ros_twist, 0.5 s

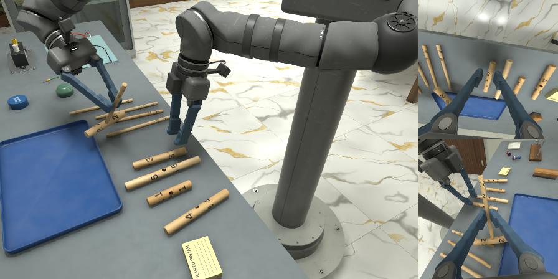R 509 -407 129, 15 80 -58, 98 -18 1, 8. L 463 -265 59, 17 -15 -97, 59 81 -2, 27. Camera 952 50 526, -69 -33 -64, -44 90 1

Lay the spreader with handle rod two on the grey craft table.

right_twist: {linear: {x: 0.004, y: -0.183, z: -0.031}, angular: {x: -0.64, y: -0.05, z: 0.76}}
right_gripper: {position: 0.000}
left_twist: {linear: {x: 0.005, y: 0.008, z: 0.001}, angular: {x: 0.04, y: 0.03, z: -0.04}}
left_gripper: {position: 0.027}
